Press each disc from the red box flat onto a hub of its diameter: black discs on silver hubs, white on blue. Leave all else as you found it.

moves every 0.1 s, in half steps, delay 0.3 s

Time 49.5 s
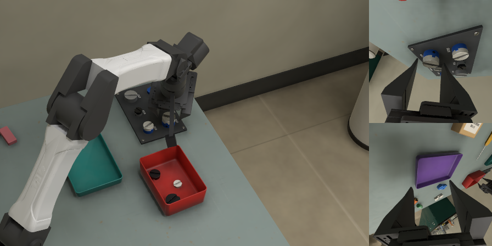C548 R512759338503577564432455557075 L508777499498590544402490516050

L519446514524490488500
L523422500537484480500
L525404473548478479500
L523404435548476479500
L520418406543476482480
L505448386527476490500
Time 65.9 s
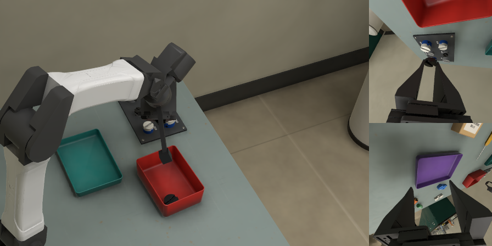C548 R512759338503577564432455557075 L503761485507580560401500511024

L515518561496568505500
L510522550491568506500
L505528546488568509500
L502532544486568509500
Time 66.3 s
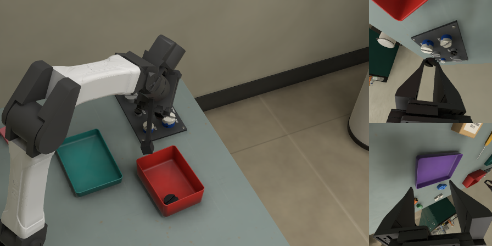C548 R512759338503577564432455557075 L503765493519582555407497537024

L498536543483566512500
L495538541483562512500
L494536535485558514500
L493536530485552514500
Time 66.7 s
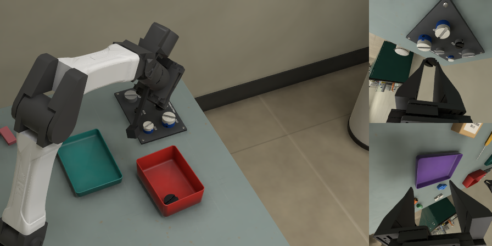C548 R512759338503577564432455557075 L503768502530584546420496560024

L495534526486544512500
L497532525489536512500
L496532522
L494530518492516507500
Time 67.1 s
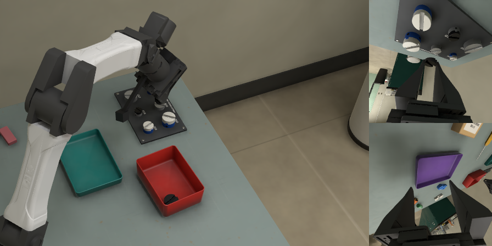C548 R512759338503577564432455557075 L503771509534587536435494576024

L493530512
L494528508493504502500
hold
hold
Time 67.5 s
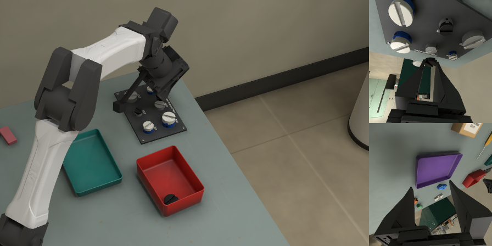C548 R512759338503577564432455557075 L503773513534588533442492581024

hold
hold
L497526488489504502500
L498536476483506502500
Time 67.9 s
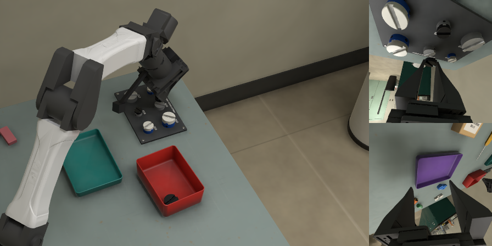C548 R512759338503577564432455557075 L503774513534589532443492581024

L497542473483508502500
L497544473482508504500
L497544478
L495544484
L494542501494504505500
L494540515501502506500
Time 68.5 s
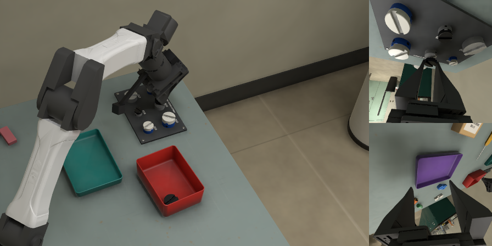C548 R512759338503577564432455557075 L503776512534590529444495582024

L493542520504504508500
L491546518
L490550507497498508500
L486550495491492508500
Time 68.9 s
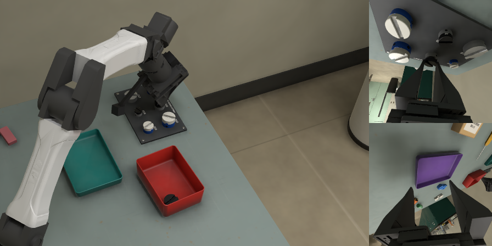C548 R512759338503577564432455557075 L503777512533590528444494583024

L484556485486488509500
L480564473480486510500
L477574460475492514500
L475578454472496514500
L484550468481500508500
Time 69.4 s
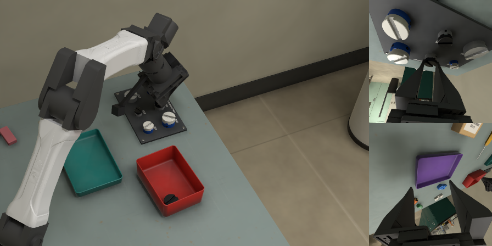C548 R512759338503577564432455557075 L503778512533590528444494583024

L492520487492500504500
L494514491493500502500
L494512491
hold
L496514489493500502500
hold
hold
L494514491493500502521
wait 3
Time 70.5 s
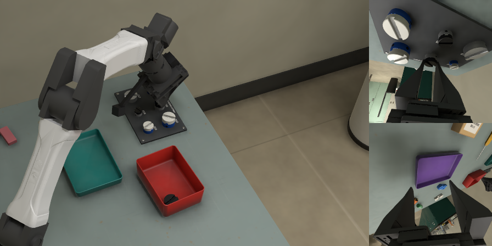C548 R512759338503577564432455557075 L503778512533590528444495583028

L497508490496500502500
L509478502505502494500
L524444508516504485500
L538416496522506474500
L551396475528510466500
L553390439527514460500
L555400406524518458494
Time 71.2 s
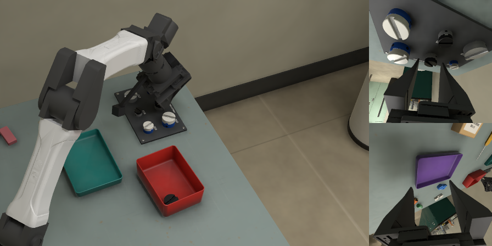C548 R512759338503577564432455557075 L503777511534589529444494583045

L548428379515520464500
L536458367504520471500
L525478366497520480500
L516488368492518487500
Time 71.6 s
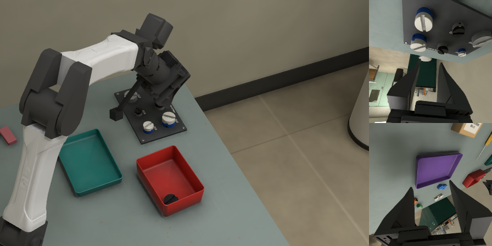C548 R512759338503577564432455557075 L507766499547581534449494586039

L503492365488514499500
L491494364484510508500
L487494360482510517500
L482496357480510523500
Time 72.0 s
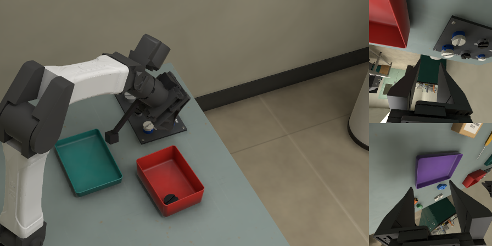C548 R512759338503577564432455557075 L508766479553581526457499590039

L484488364482510524500
L493480375484510525500
L495492389483508527500
L496508402481508528500
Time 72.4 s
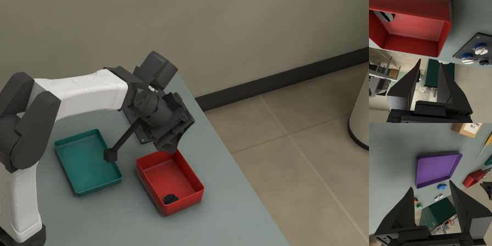C548 R512759338503577564432455557075 L510765461551585517465503594039

L497512423485506526500
L501510446489504522500
L503512470492502517500
L502516487
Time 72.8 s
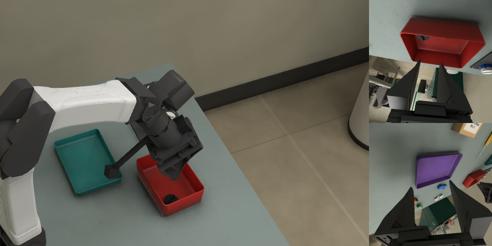C548 R512759338503577564432455557075 L511765446543590506472507596039

L500514497
hold
hold
hold
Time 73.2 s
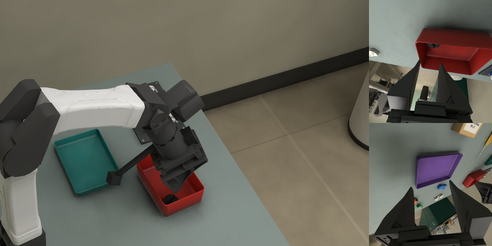C548 R512759338503577564432455557075 L511767442538592502474509596039

L509528504503498502500
L515552506506496499500
L514572505
L507586500
L501580498502498501500
L502562501502498501500
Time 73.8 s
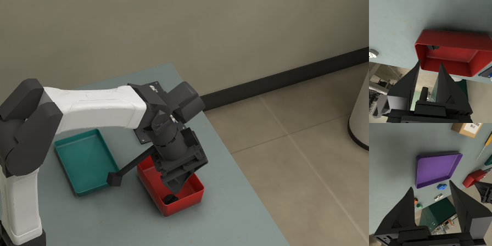C548 R512759338503577564432455557075 L512769442539592503473509596039

L503546502502498501500
L500536500500498503500
hold
hold
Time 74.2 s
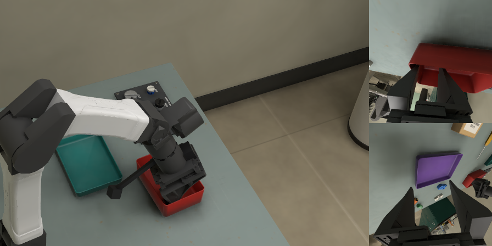C548 R512759338503577564432455557075 L511779441537593502473509596039

hold
hold
L497522498502498504487
hold
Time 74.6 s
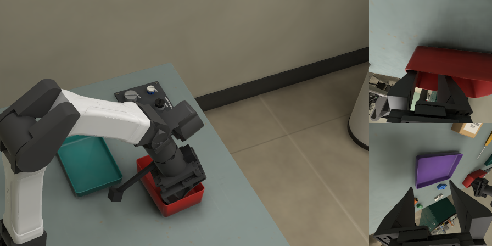C548 R512759338503577564432455557075 L511780441537593502473509596039

hold
hold
L495520496499498504493
hold
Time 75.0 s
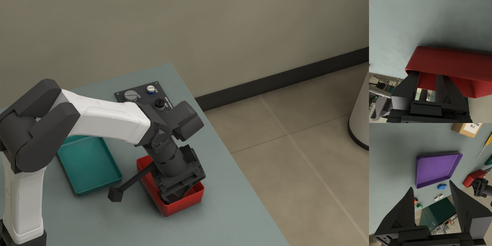C548 R512759338503577564432455557075 L511780441538593502473509596031

L495520496499498504504
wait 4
L501474506508500496500
L506430515512500487500
L509394524516498475500
L512368541519496464500
L516368569522490457500
L514388602523484455500
L497436625518476466500
L484472642513470472500
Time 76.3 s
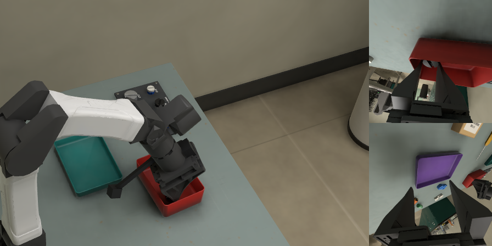C548 R512759338503577564432455557075 L512770444546588508472506596031

L474488653508464479500
L467500655505458484500
L455512641498458496500
L444518625494456505500
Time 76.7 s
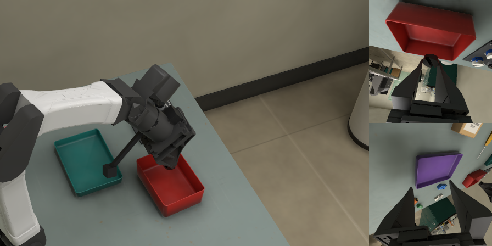C548 R512759338503577564432455557075 L508762460554581521458504591031

L441520616490456510500
L435524611486456515500
L426532610477454520500
L423538610470452523500
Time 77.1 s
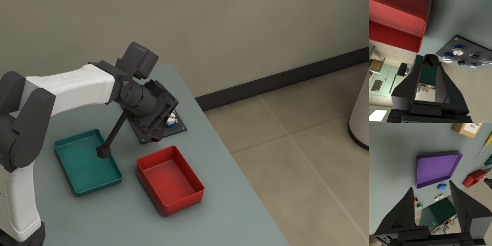C548 R512759338503577564432455557075 L500765479550581531441505580031

L427538605468454523500
L431538596469456522500
L440536580470464520500
L448536566474470515500
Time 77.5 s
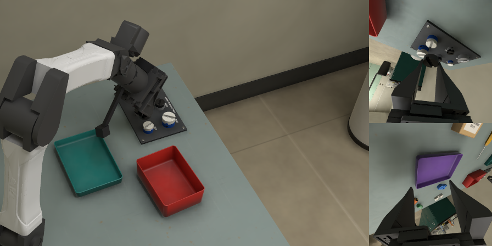C548 R512759338503577564432455557075 L492767498539585535426506567031

L461536556479478512500
L469534545
L477532530487488508500
L484530518491492506500
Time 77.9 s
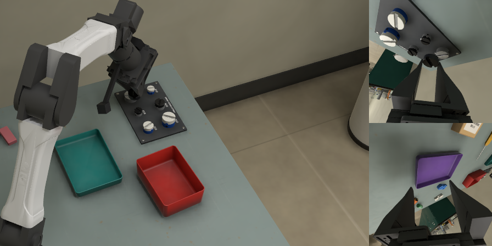C548 R512759338503577564432455557075 L487770514529590533416507554031

L488524506
L487520500
hold
hold
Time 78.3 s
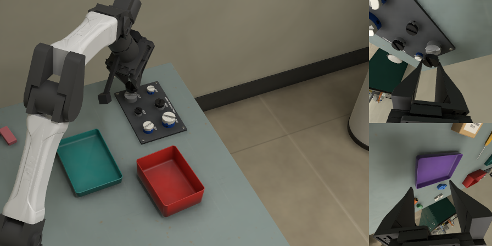C548 R512759338503577564432455557075 L485772520527591532414508551031

L488526489489492504500
L487536478484490508500
L486540475482490507500
L486544475481492508500
L487546478
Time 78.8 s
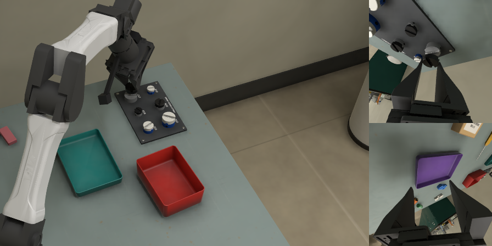C548 R512759338503577564432455557075 L485773520527591531414508550031

L486548482
L487546500494494508500
L486544515501492508500
L486546519501490508500
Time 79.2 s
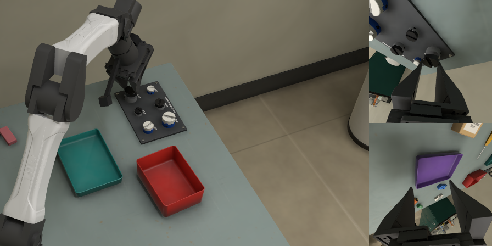C548 R512759338503577564432455557075 L485775518526593528413509549031

L484550518500488510500
L487552508497496508500
L488556496494506508500
L488560486488510509500
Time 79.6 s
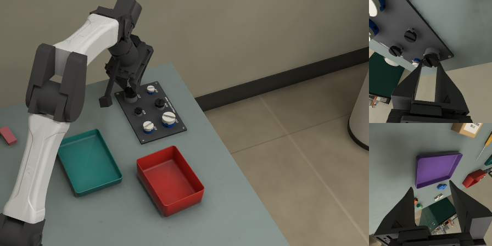C548 R512759338503577564432455557075 L484776519525593529413509548031

L488566476484514508500
L483576465477508510500
L481574458474502511500
L487548470482498507500
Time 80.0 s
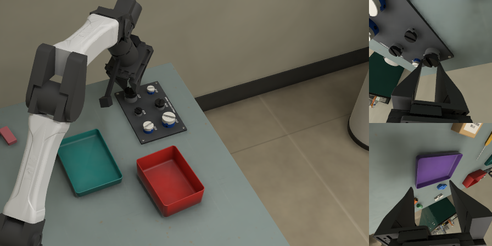C548 R512759338503577564432455557075 L484776518525593528413509549031

L494520485492498504500
L496512489493498502500
hold
hold
L496514489493498502519
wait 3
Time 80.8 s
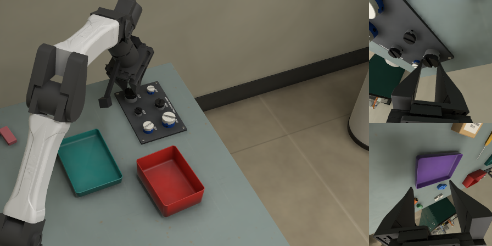C548 R512759338503577564432455557075 L485776518525593528414509550040

L495508494496498502500
L503480510508496499500
L513446527524494495500
L527424537539490491500
L542408541551486488460
L560410523556484489500
L577428500550484493500
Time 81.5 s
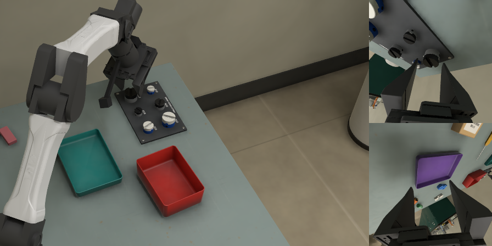C548 R512759338503577564432455557075 L485776519526592530413508549050

L578472476528488503500
L567516460505490514500
L552534464492490517500
L535540469488490519500
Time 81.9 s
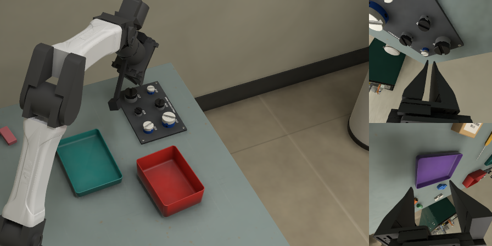C548 R512759338503577564432455557075 L494768517526585546412501547010

L523546482488492516500
L514544491489494512500
hold
L500522497
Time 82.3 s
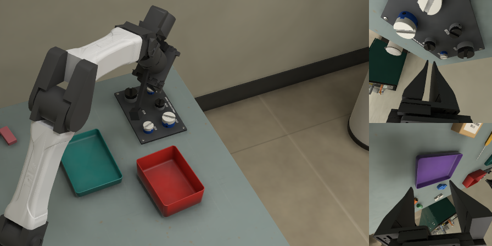C548 R512759338503577564432455557075 L503771513522586545412498547010

hold
hold
L498520509501496506500
L496528515504496505500
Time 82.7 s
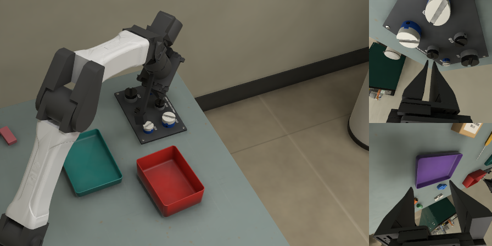C548 R512759338503577564432455557075 L503773512520588543411498546010

L495534516
L496540515501496506500
L496548512500498507500
L495556504494498508500
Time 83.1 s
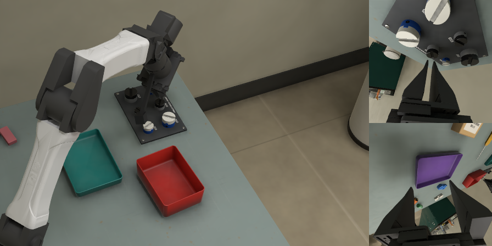C548 R512759338503577564432455557075 L503774513520588544411497546010

L487570480484500511500
L477580458474500515500
L473588450470500517500
L473586450
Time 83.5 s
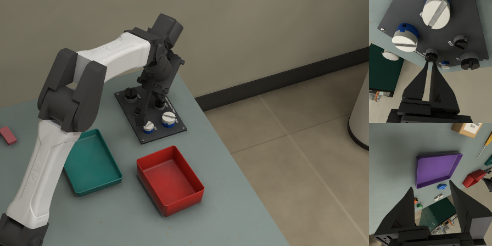C548 R512759338503577564432455557075 L503776513519588543411497546010

L481554468482500511500
L491520486494500505500
L493512490495500504500
L494512491
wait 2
L500474500505500496500
L504434505514500491500
L501402498523500490500
L492378487528500489500
L481374468528500489500
L472392457524500491540
L467426448516500495540
L465458447510498500540
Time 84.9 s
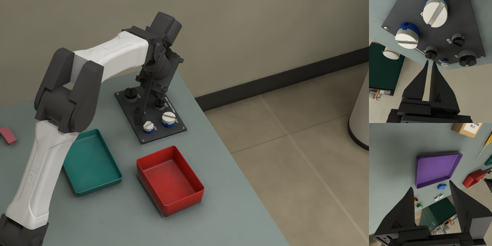C548 R512759338503577564432455557075 L502769511521586546411497546010

L470478450506500502535
L475484459505500504500
L485480474
hold
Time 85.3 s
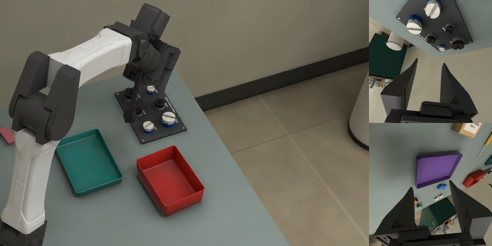C548 R512759338503577564432455557075 L497759502523583551411497546069

hold
hold
hold
hold
